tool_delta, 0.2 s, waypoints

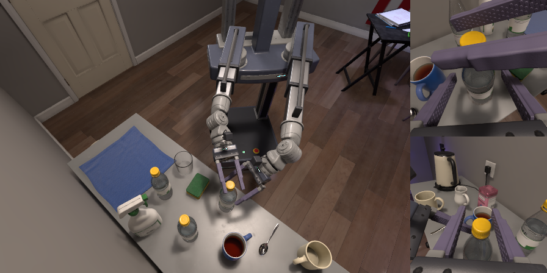R 77 645 253, 20 28 -94, -98 0 -20, 46. L 81 722 274, -73 61 -31, -39 0 92, 80. Camera 868, -2 81 58, 100 2 0

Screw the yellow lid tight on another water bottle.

R531560522503508499534 L518542444517527490473
